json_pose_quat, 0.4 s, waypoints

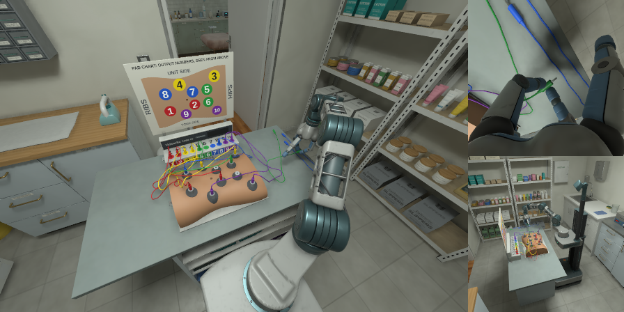R 488 -438 953, -2 11 -99, -99 -15 0, 6, tips 0 -13 158, 112 0 148, 0 13 158, -116 0 145. Base. Camera 15 132 1567, 65 -27 -71, -38 -93 0
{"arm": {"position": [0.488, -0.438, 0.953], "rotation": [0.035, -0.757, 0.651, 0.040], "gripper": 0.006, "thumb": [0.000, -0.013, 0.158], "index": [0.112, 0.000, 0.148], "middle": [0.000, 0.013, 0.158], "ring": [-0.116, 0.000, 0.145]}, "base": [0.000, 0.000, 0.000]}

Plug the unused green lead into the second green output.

{"arm": {"position": [0.426, -0.500, 0.918], "rotation": [0.038, -0.713, 0.699, 0.038], "gripper": 0.000, "thumb": [0.000, -0.010, 0.157], "middle": [0.000, 0.008, 0.156], "ring": [-0.117, 0.000, 0.145]}}
